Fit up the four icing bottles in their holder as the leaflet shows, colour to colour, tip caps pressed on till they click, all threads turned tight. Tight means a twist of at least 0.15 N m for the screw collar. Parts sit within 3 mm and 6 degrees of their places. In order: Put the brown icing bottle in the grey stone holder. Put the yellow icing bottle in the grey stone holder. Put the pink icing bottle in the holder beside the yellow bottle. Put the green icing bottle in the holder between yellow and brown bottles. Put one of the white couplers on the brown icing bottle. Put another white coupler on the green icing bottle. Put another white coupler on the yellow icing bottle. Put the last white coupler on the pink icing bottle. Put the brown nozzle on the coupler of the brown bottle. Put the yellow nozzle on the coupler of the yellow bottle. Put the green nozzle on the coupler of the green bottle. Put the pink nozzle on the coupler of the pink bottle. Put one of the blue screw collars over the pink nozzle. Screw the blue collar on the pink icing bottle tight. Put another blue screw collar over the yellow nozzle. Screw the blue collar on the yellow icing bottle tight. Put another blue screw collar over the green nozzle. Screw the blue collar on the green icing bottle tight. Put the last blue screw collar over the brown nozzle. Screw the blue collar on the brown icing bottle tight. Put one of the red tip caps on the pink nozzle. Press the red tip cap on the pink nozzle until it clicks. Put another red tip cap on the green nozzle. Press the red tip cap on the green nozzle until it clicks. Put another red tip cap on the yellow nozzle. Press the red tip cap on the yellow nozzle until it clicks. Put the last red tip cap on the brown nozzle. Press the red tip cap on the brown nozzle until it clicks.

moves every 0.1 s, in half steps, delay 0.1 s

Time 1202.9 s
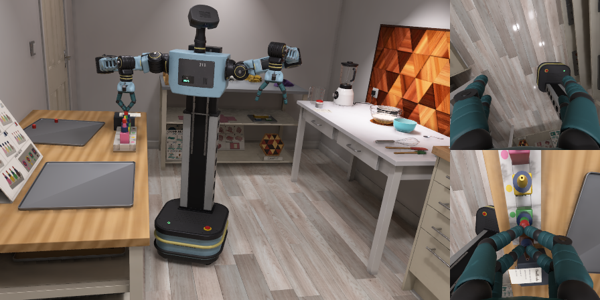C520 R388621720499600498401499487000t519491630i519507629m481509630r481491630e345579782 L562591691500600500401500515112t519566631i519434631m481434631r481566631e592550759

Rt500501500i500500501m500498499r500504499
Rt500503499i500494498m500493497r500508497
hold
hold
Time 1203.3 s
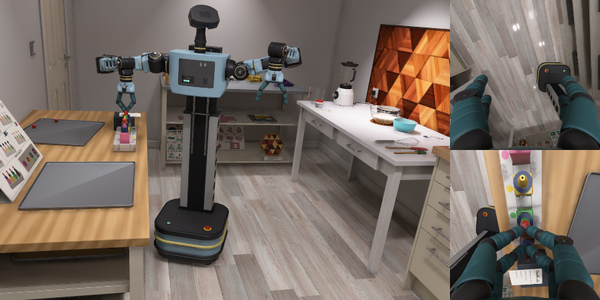C520 R389621720500600498401500487001t518492630i519509630m481507630r481494630e345579783 L563591691500600500401500515112t519566631i519434631m481434631r481566631e592550759

R499502502t500501499i500497499m500498499r500502499
R499490502t500500501i500500501m500501500r500499500
R499476502t500498500i500502500m500503500r500497500
R494466504502496501500t500496500i500505500m500505500r500495500
R467468517499486502500t500489500i500511500m500511500r500487500
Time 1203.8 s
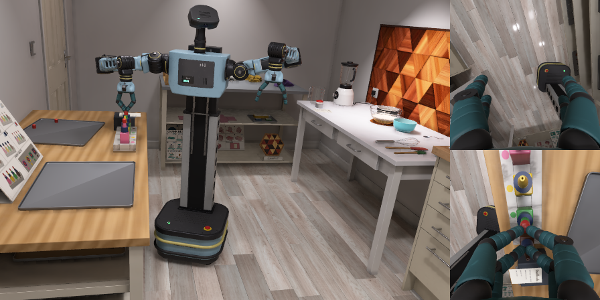C520 R389620720500600499401500487002t518491630i519509630m481508630r481493630e345579782 L562591690500600500401500515112t519566631i519434631m481434631r481566631e592550759

R433478531499472502500t500484501i500515501m500516501r500483501
R395500546497454503500i500513501m500514501r500485501
R371518555496438505500
R356532561496424507500t500497500e511434634
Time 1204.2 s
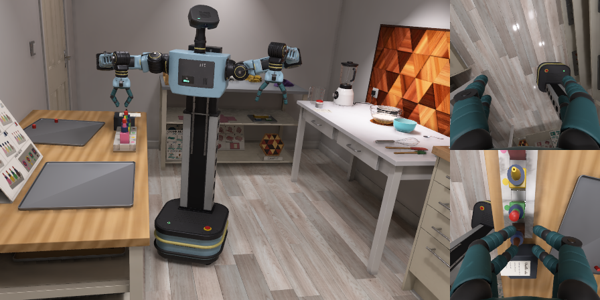C520 R380616724500600499403499474029t518477631i519522631m481522630r481479631e344575791 L562591690500600500401500515112t519566631i519434631m481434631r481566631e592550759

R351538563497416510500e522440621
R349540563497408510500t500499500e528450602
R349540563498404512500i500501500r500499500e529460585
R349540563498398514500
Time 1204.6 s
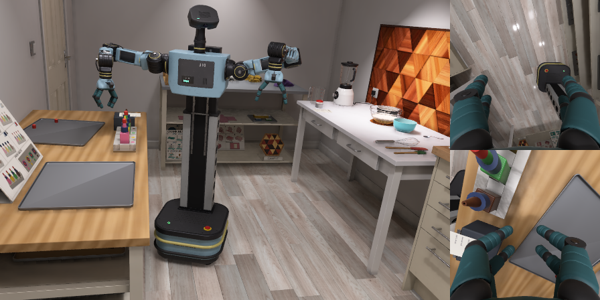C520 R356622733497600495425495435036t518474631i519526631m481526631r481474631e347564811 L562591690500600500401500515112t519566631i519434631m481434631r481566631e592550759

R349542563500396515500
R349542563499396516500
R349542565501396517500
R349542565502398520500
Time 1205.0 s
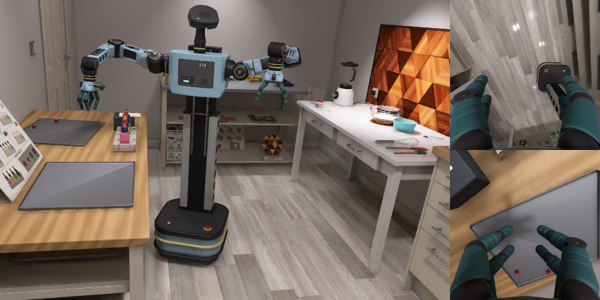C520 R332629743494599492473491404037t518474631i519526631m481526631r481474631e351560821 L562591690500600500401500515112t519566631i519434631m481434631r481566631e592550759

R349542563502400520500
R352542562504406520500
R357542559505412518500
R369538554505424516500
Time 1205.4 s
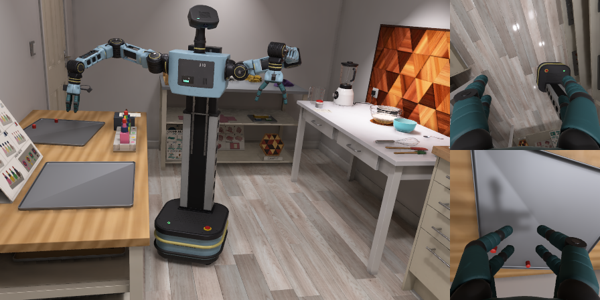C520 R306636753491599488530491405037t518474631i519526631m481526631r481474631e351560822 L562591690500600500401500515112t519566631i519434631m481434631r481566631e592550759

R381536550503436516500
R400532541502450513500
R418530532503462511500
R440528523501474509500
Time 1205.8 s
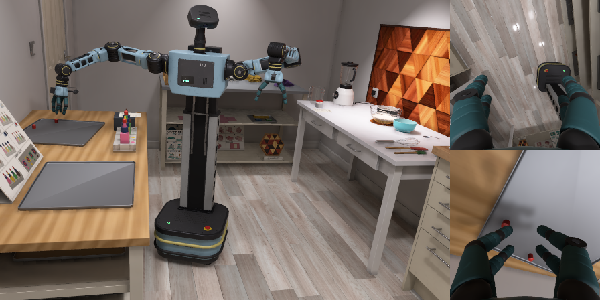C520 R286643762488598485564496424037t518474631i519526631m481526631r481474631e348565817 L562591690500600500401500515112t519566631i519434631m481434631r481566631e592550759

R460528514502484507500
R479522508501490504500
R493514502
hold
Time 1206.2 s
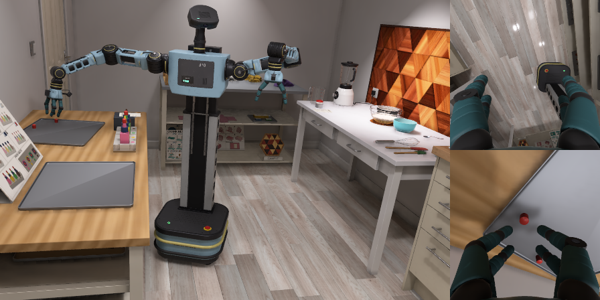C520 R277647765487598485574500432037t518474631i519526631m481526631r481474631e346569812 L562591690500600500401500515112t519566631i519434631m481434631r481566631e592550759

hold
hold
hold
hold
R502498501
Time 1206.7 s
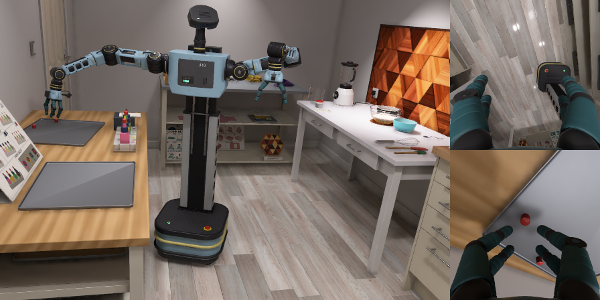C520 R277648765486598485574500433037t518474631i519526631m481526631r481474631e346569812 L562591690500600500401500515112t519566631i519434631m481434631r481566631e592550759

hold
R504498501
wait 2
R502498501
hold
R502500501
R501516503
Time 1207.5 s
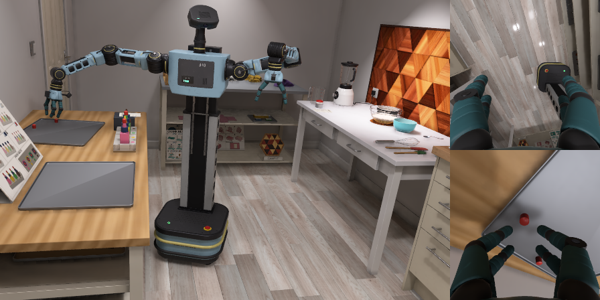C520 R277648765486598485574500433037t518474631i519526631m481526631r481474631e346569812 L562591690500600500401500515112t519566631i519434631m481434631r481566631e592550759

R503532503
R503540503
R501538503
R501524503
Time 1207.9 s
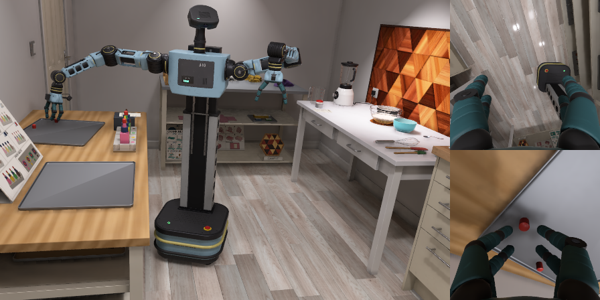C520 R277653765486598485574500433037t518474631i519526631m481526631r481474631e346570810 L562591690500600500401500515112t519566631i519434631m481434631r481566631e592550759

hold
hold
hold
Rt500505500i500494500m500495500r500506500
Rt500512500i500488500m500489500r500512500
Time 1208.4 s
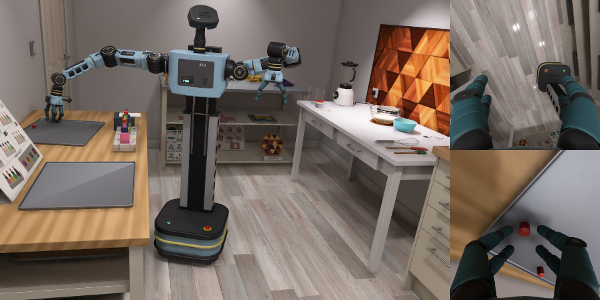C520 R277655765486598485574500433037t518474631i519526631m481526631r481474631e345571809 L562591690500600500401500515112t519566631i519434631m481434631r481566631e592550759

hold
Rt500503500i500497500m500498500r500502500
Rt500504499i500493498m500494498r500507498
Rt500507497i500489496m500489496r500511496
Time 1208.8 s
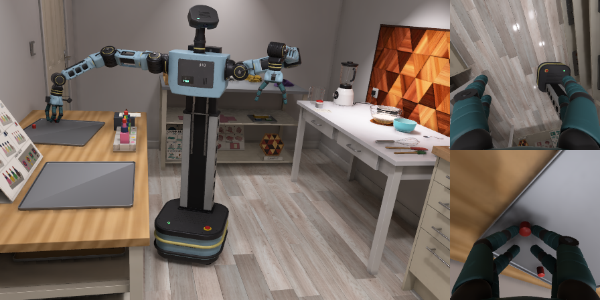C520 R277655765486598485574500433017t518484631i519517631m481517631r481484631e345571809 L562591690500600500401500515112t519566631i519434631m481434631r481566631e592550759

R504496501t500509497i500486495m500486496r500514495
R517478493
R536456480
R570444459
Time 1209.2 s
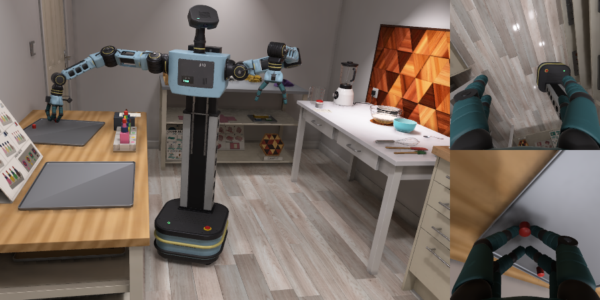C520 R278655765486598485574500433013t518485630i519514630m481507628r481493627e346570810 L562591690500600500401500515112t519566631i519434631m481434631r481566631e592550759

R599442441e515472545
R623446424
R636448416
R641450413
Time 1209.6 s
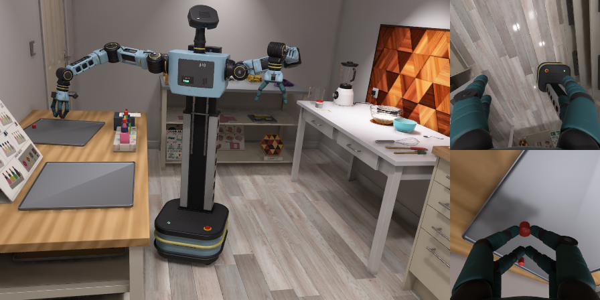C520 R291646757486598485574501433013t518485630i519514630m481507628r481493627e348565817 L562591690500600500401500515112t519566631i519434631m481434631r481566631e592550759

R644452412
R643452414
R644452412
R646452413
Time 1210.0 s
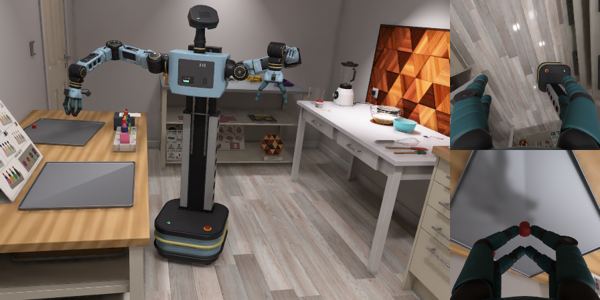C520 R314638742485598485574501433013t518485630i519514630m481507628r481493627e349563819 L562591690500600500401500515112t519566631i519434631m481434631r481566631e592550759

R646452413
R644452412
R643452414
R643452414
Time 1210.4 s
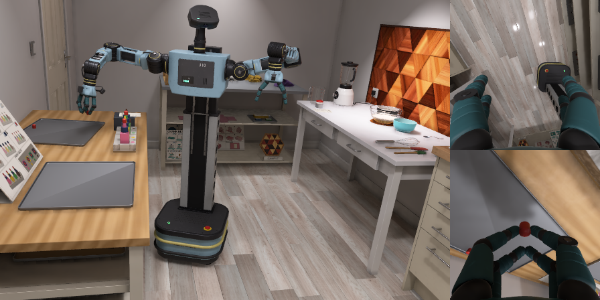C520 R337630727485598485574501433013t518485630i519514630m481507628r481493627e346565811 L562591690500600500401500515112t519566631i519434631m481434631r481566631e592550759

R643454414
R641454413e495554364
R638454416e511548354
R628458422e523538356
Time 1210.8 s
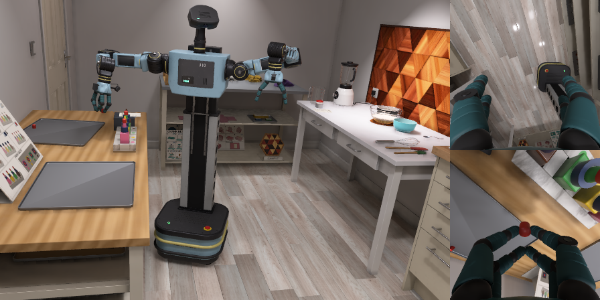C520 R361622713486598485574500433013t518485630i519514630m481507628r481493627e344574793 L562591690500600500401500515112t519566631i519434631m481434631r481566631e592550759

R617466431e532528369
R601476440e537520386
R586486450
R564498464
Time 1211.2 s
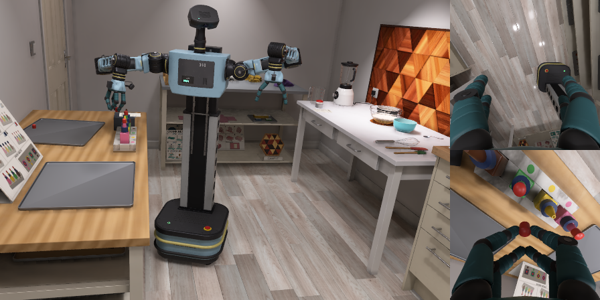C520 R380616700486598485574501433013t518485630i519514630m481507628r481493627e348579771 L562591690500600500401500515112t519566631i519434631m481434631r481566631e592550759

R544508474
R525512487
R510510495
R502506501
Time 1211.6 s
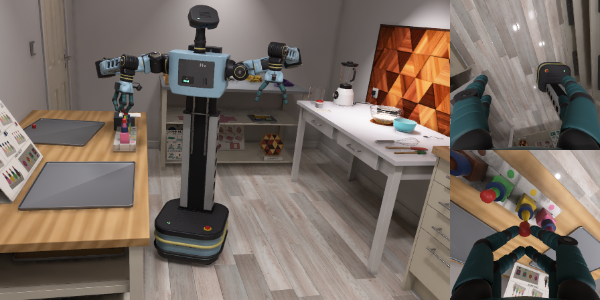C520 R390617695486598485574500433013t518485630i519514630m481507628r481493627e352581762 L562591690500600500401500515112t519566631i519434631m481434631r481566631e592550760

hold
hold
hold
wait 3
R497500503
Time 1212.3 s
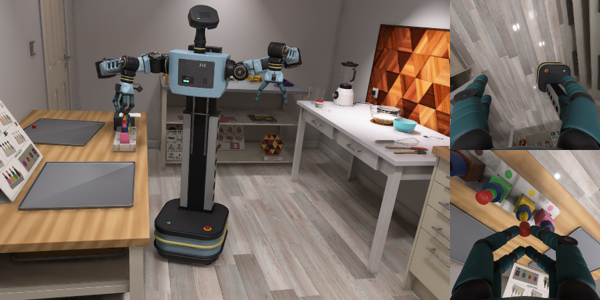C520 R390618694486598485574500433013t518485630i519514630m481507628r481493627e352582762 L562591690500600500401500515112t519566631i519434631m481434631r481566631e592550760

hold
hold
R499498504
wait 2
R497504501
R497508503501500498500
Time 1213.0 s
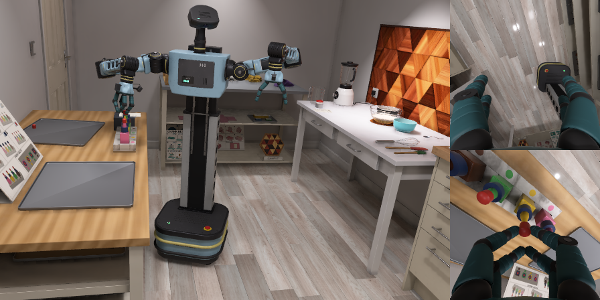C520 R390618695486598485574500433013t518485630i519514630m481507628r481493627e352582762 L562591690500600500401500515112t519566631i519434631m481434631r481566631e592550759

R497514503
R497518503499500497500
R499518502
R499518502
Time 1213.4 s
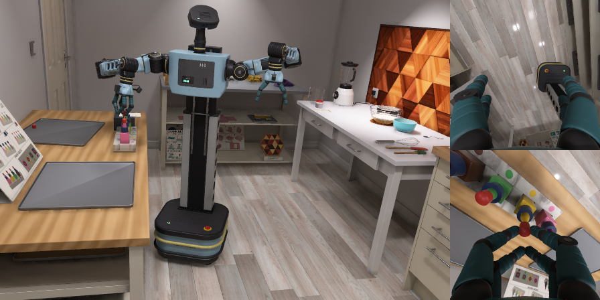C520 R389620695487598485574500433013t518485630i519514630m481507628r481493627e352582763 L562591690500600500401500515112t519566631i519434631m481434631r481566631e592550759

R499514502
R499512502
hold
hold
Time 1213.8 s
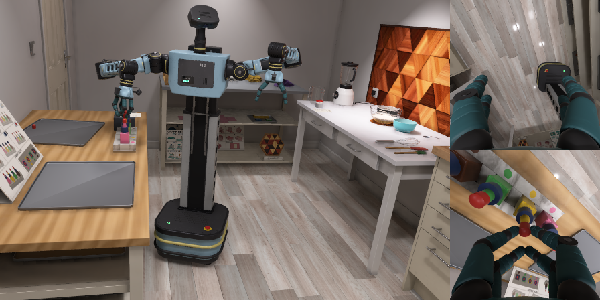C520 R389622694487598484574499433013t518485630i519514630m481507628r481493627e351583764 L562591690500600500401500515112t519566631i519434631m481434631r481566631e592550759

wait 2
R499498504t500503499i500494498m500498499r500502499
Rt500501500i500501500m500501500r500501500
R499496502t500498500i500502500m500502500r500498500
R499496502t500496500i500503500m500504500r500496500
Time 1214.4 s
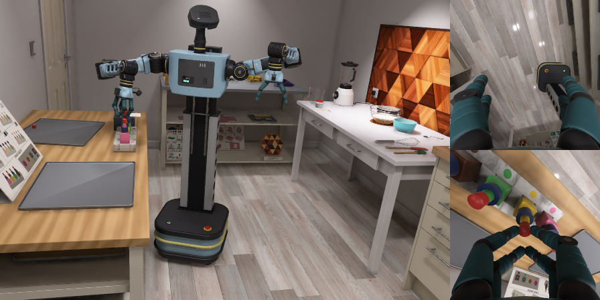C520 R389623695487598484574499433014t518485630i519515630m481507628r481493627e351583764 L562591690500600500401500515112t519566631i519434631m481434631r481566631e592550759

R499490502i500502500
R499482502
R501472503502500501500i500502500m500506502r500494502
R501468504m500508502r500492502
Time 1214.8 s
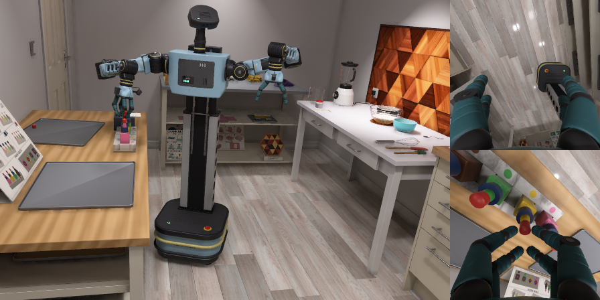C520 R389622695487598484574499433020t518481630i519518631m481510628r481490628e351583764 L562591690500600500401500515112t519566631i519434631m481434631r481566631e592550759

R501476504t500499501m500508503r500492503
Rr500494502
R499496502m500503501
Rr500498501
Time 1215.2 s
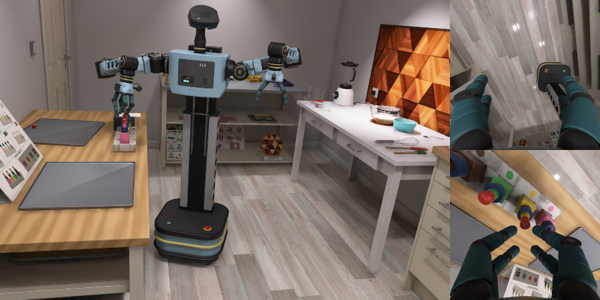C520 R389618695487598485574500433023t518480631i519519631m481518630r481482630e352582763 L562591690500600500401500515112t519566631i519434631m481434631r481566631e592550759

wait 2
R499500502499500502500t500505500i500496500m500496500r500505500
Rr500505500
Rt500506500m500496500r500505500
R499502502t500506500i500496500m500496500r500505500
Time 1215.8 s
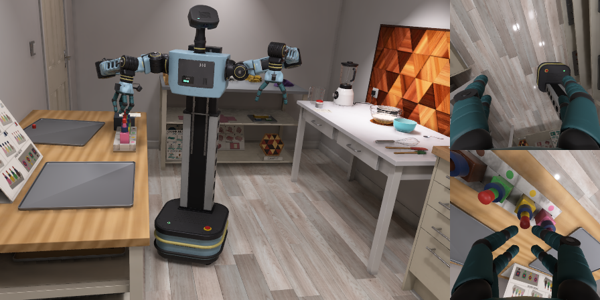C520 R389618695486598485574500433018t518483631i519517631m481517631r481483631e352582762 L562591690500600500401500515112t519566631i519434631m481434631r481566631e592550759

R499506502t500505500i500496500m500496500r500505500
R499512502t500504500m500496500r500505500
R499518502i500496500m500496500
R499520502t500502500i500499500m500499500
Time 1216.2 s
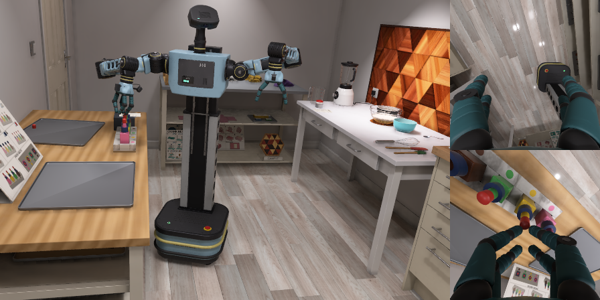C520 R389618695486598485574500433007t518489631i519513631m481513631r481489631e352582762 L562591690500600500401500515112t519566631i519434631m481434631r481566631e592550759

R499518502t500505498i500494498m500494498r500507497
R499518502t501500500i500498500m500499500r500501500
Rt500499500r500499500
Rt500500501i500500501r500498501
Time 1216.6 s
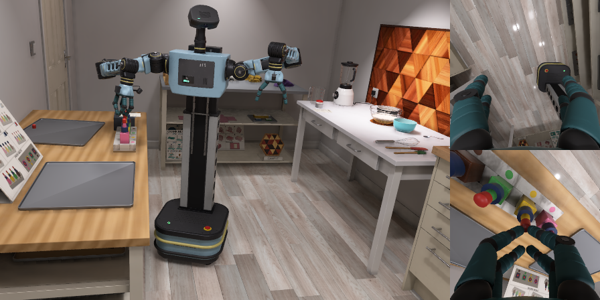C520 R389620695486598485574500433004t518491630i519511630m481509630r481493630e352583763 L562591691500600500401500515112t519566631i519434631m481434631r481566631e592550759

Rt500504499i500495499m500496499r500504499
Rt501505498i500493497m500493497r500507497
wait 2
R499502502t500502499i500497499m500498499r500502499
R499490502t500500501i500500501m500501500r500499500
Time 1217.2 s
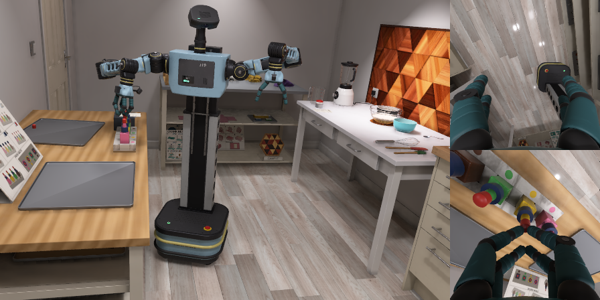C520 R389621695487598485574500433004t518491630i519511630m481507630r481494629e352583763 L563591690500600500401500515112t519566631i519434631m481434631r481566631e592550759

R499476502t500498501i500502501m500503501r500497501
R492466504t500496500i500504500m500505500r500495500
R466466514499502502500t500489500i500511500m500511501r500487501
R433474525499506504500t500485501i500514501m500516501r500483501
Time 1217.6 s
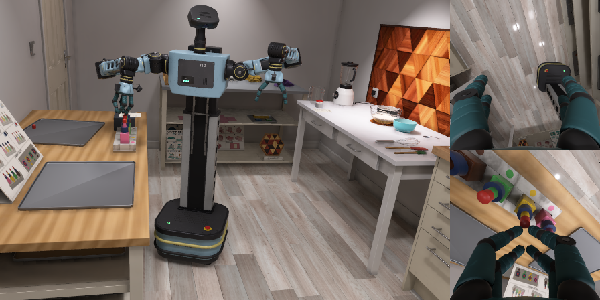C520 R389617695486598485574500433009t518488630i519513630m481510630r481491630e352582762 L562591690500600500401500515112t519566631i519434631m481434631r481566631e592550759

R393492537496508505500t500487501m500514501r500485501
R366510545496510507500
R350526548495510509500i500503500m500505500r500495500
R345532551494512511500
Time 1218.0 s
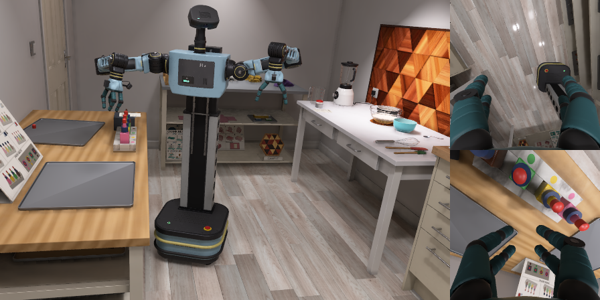C520 R372616700483597484571501430035t518474631i519526631m481525631r481475631e347579773 L562591690500600500401500515112t519566631i519434631m481434631r481566631e592550760

R345536551494512513500
R346538553492514512500
R347538552492514512500
R347538552492514512500
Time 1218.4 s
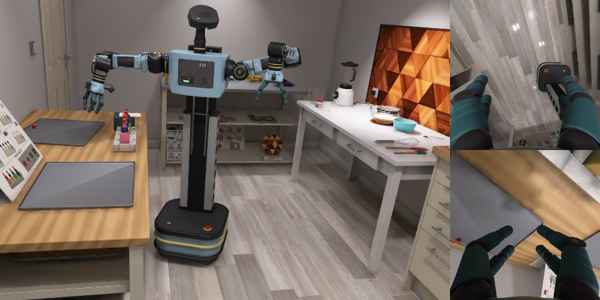C520 R346622708476595482566502425036t518474631i519526631m481526631r481474631e344575791 L562591690500600500401500515112t519566631i519434631m481434631r481566631e592550759

R345538551491514514500
R344538553491514514500
R344536553489514513500
R346536553489514513500e503490528
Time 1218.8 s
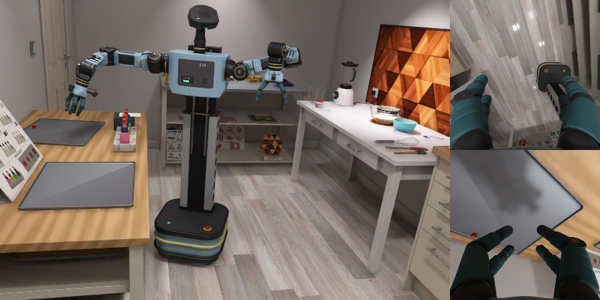C520 R321629716468593480560503420036t518474631i519526631m481526631r481473631e344570802 L562591690500600500401500515112t519566631i519434631m481434631r481566631e592550759

R347538552489514513500e503500518
R347538552490514511500
R349538550490514511500
R352536549490512511500
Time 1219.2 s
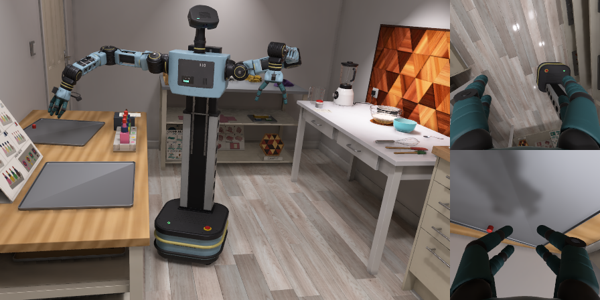C520 R295635724461589478553502415036t518474631i519526631m481526631r481473631e345569806 L562591690500600500401500515112t519566631i519434631m481434631r481566631e592550759

R364534544493510510500
R378532540493508508500
R399530533494506506500
R416528527496506507500
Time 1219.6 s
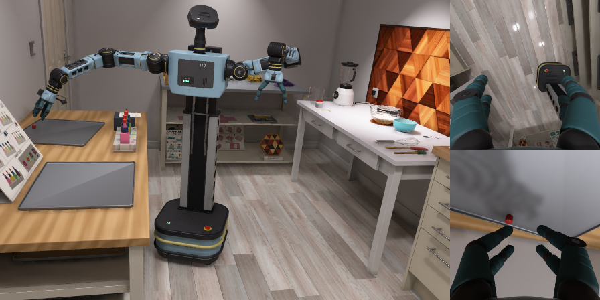C520 R272641732456587476549501413036t518474631i519526631m481526631r481473631e344572802 L562591690500600500401500515112t519566631i519434631m481434631r481566631e592550759

R439528520
R458526514
R479520506497502503500
R491512501
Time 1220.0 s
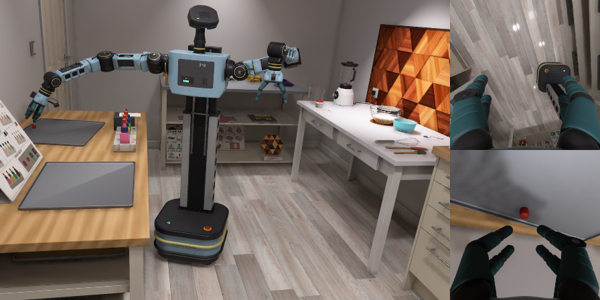C520 R262645735454585476547500412036t518474631i519526631m481526631r481473631e344576796 L562591690500600500401500515112t519566631i519434631m481434631r481566631e592550759

R500506500
R502502501500500500500
hold
hold
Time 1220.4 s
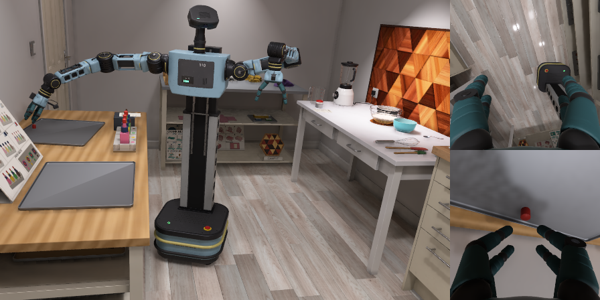C520 R261647735453585475546500411036t518474631i519526631m481526631r481473631e344577795 L562591690500600500401500515112t519566631i519434631m481434631r481566631e592550759

hold
hold
hold
R504498501
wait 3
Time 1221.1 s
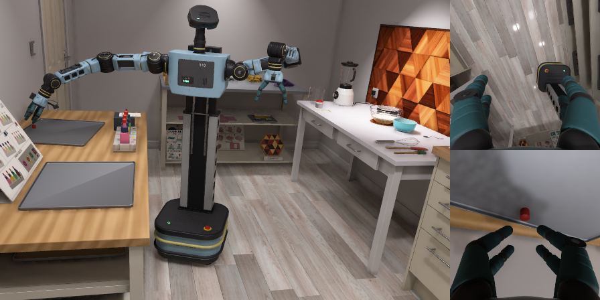C520 R261647735453585475546500411036t518474631i519526631m481526631r481473631e344577795 L562591690500600500401500515112t519566631i519434631m481434631r481566631e592550759

R504516501
R504532501
R504542501
R503538503
R503524503
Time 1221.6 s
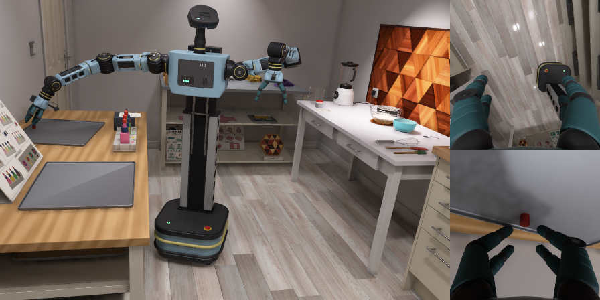C520 R262651735453585475546500411036t518474631i519526631m481526631r481473631e344579794 L562591690500600500401500515112t519566631i519434631m481434631r481566631e592550759

hold
hold
hold
Rt500506500i500494500m500494500r500506500
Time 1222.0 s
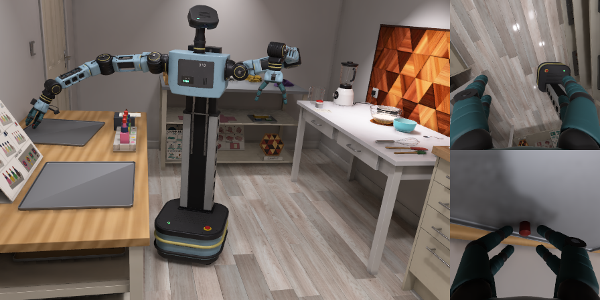C520 R262654735453585475546500411036t518474631i519526631m481526631r481473631e344580793 L562591690500600500401500515112t519566631i519434631m481434631r481566631e592550759

Rt500512500i500488500m500488500r500512500
Rt500512500i500488500m500488500r500512500
Rt500502499i500497499m500497499r500503499
Rt500506498i500492497m500492497r500508497
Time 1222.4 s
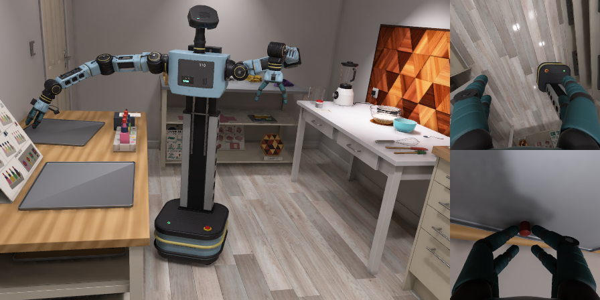C520 R262654735453585475546500411016t518484631i519517631m481517631r481483631e344580793 L562591690500600500401500515112t519566631i519434631m481434631r481566631e592550759

Rt500508496i500487495m500488495r500512495
R504496501t500510497i500486495m500487495r500513495
R519478500503496499500m500491497r500509497
R540456500507488498500i500488496
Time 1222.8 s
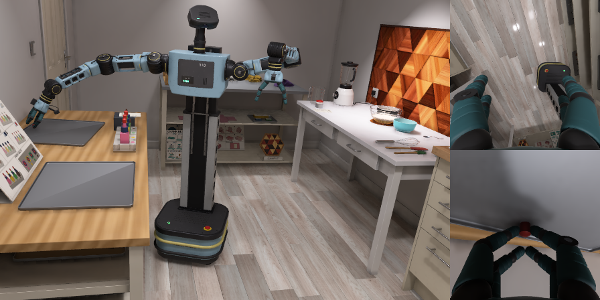C520 R262654735453585475547500411013t518486630i519515630m481507627r481493627e344580793 L562591690500600500401500515112t519566631i519434631m481434631r481566631e592550759

R575444501512474495500
R609442501520460492500
R637446500525444489500
R652448498528432486500e513458569
